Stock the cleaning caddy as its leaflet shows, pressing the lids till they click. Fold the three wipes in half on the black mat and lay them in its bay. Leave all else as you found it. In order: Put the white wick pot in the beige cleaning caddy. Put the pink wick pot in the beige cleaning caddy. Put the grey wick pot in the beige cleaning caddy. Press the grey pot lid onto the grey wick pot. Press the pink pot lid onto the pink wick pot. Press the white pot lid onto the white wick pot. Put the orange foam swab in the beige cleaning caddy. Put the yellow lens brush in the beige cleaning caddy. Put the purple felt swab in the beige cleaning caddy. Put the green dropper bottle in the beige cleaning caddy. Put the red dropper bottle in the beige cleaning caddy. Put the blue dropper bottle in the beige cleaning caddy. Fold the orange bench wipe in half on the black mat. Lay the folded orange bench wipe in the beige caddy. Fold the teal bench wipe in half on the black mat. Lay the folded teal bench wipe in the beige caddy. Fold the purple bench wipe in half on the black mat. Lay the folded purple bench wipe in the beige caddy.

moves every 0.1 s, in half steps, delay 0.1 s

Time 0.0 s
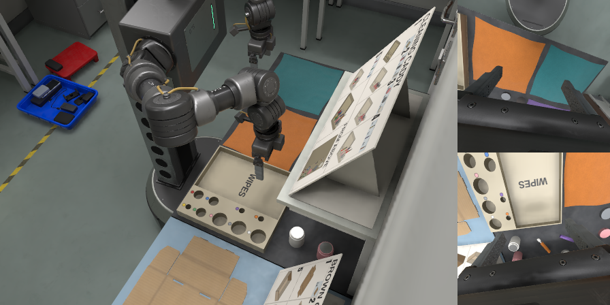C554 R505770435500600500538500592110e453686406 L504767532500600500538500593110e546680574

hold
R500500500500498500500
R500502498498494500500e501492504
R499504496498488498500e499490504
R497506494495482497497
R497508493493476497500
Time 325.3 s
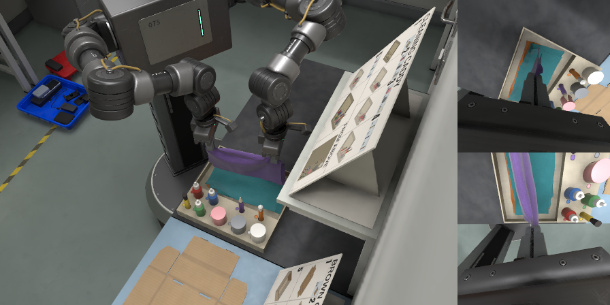C554 R462779456500600500473500404003e417683424 L510779441500600500472500404003e542687489

R494504479500512500500 L489502465500510500500
R494504479500512500500 L487504466500510500500
R494504481500512500500 L487504466500510500500
R494504481500512500500 L488504468498510498500
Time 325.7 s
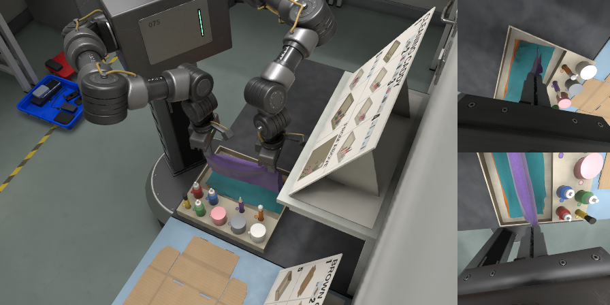C554 R461780451500600500465500406003e414684423 L508779434500600500465500406003e536689484

R495506483500510500500 L490504469498510498500
R495508485500508500500 L490506471500508500500
R495508485498508500500 L488508472500508500500
R495508485498508500500 L491510473500508500500
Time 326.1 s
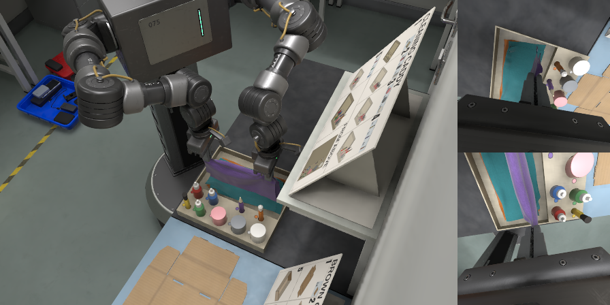C554 R460781448500600500459500409003e411686421 L506780427500600500459500409003e529690481

R495510487500506500500 L491508475498508500500
R496508491500506500500 L492508479498506500500
R498506492 L493508483500504500500
R499502496500502500500 L496504489
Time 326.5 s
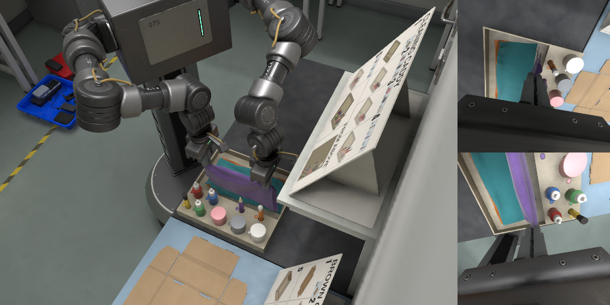C554 R459783445500600500454500411003e410687420 L504782422500600499454499411003e523692478

L499500494500502500500
L500500500
hold
hold
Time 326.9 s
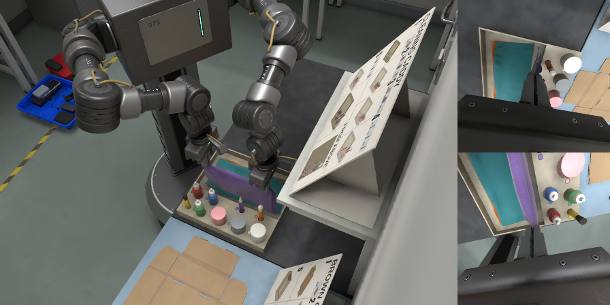C554 R459783444500600500453500412003e410688420 L503783421500600500453500412003e521693477

hold
hold
hold
hold
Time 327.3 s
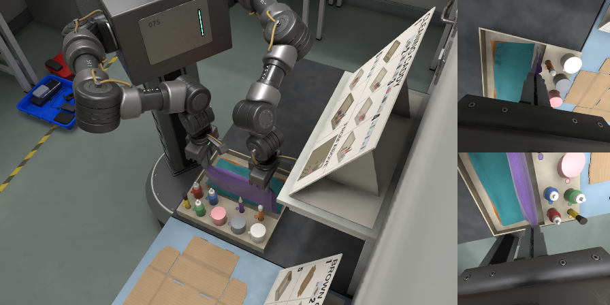C554 R459783444500600500454500411003e410688420 L503783421500600500453500412003e521693477

hold
hold
hold
hold
R500508502 L500508500
